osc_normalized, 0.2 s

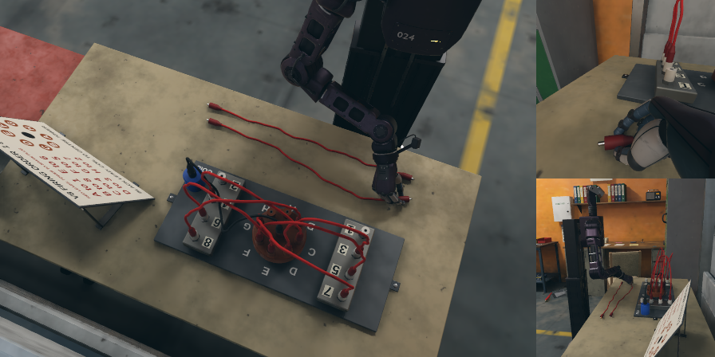R 319 74 13, 14 59 -80, 97 -24 0, 2, tips 10 27 103, 22 48 105, 5 36 60, -8 34 53, -18 33 48. Base. Camera 854 -160 1178, -40 -10 -91, -22 98 -1

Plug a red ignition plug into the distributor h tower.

[0.000, 0.000, 0.000, 0.000, 0.000, 0.000, 1.00, 0.000, 0.000, 0.000, 0.000, 0.001, -0.006, 0.000, 0.000, -0.015, 0.000, 0.000, 0.000, 0.001, 0.000, -0.009, 0.000, 0.000, 0.000]
